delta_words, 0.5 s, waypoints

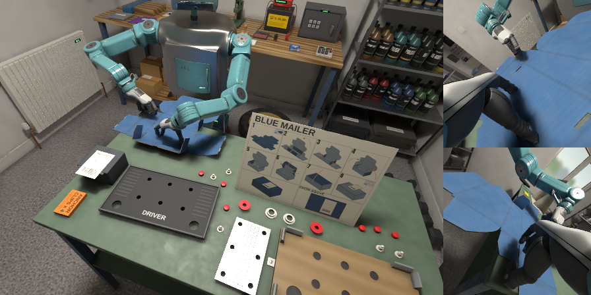R -312 707 917, 11 99 -7, 86 -12 -50, 29, tips 16 16 107, 16 77 107, 6 43 74. L -179 705 752, 0 100 6, 90 2 -43, 96, tips 15 10 124, 21 -102 126, 5 -102 124. Base. Camera 1540, 4 70 71, 100 -6 0

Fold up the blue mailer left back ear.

R right 4 down 21 near 3 tipaway 1 tipleft 2 close 1t500500500i500500500m500500500 L right 4 down 19 tipaway 1 tipright 2t500500500i500498500m499499501 B500500500
